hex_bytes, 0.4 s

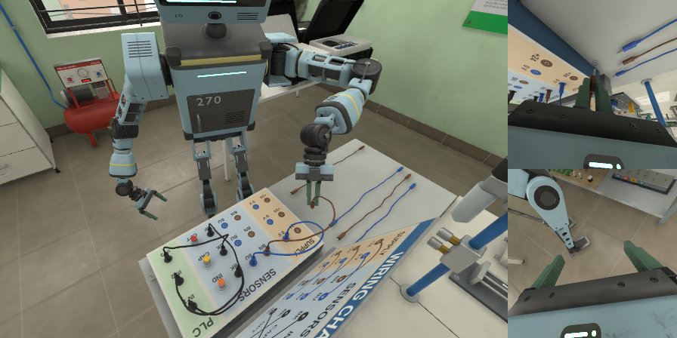R -478 1031 767, 68 73 -6, -14 5 -99, 110. L 204 575 468, 3 84 -54, 97 -15 -18, 12. Base. Camera 1512, 2 69 73, 100 -3 0

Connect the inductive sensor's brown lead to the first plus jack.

8008008008008008000005D864B96F8DA59F679FFB800800800
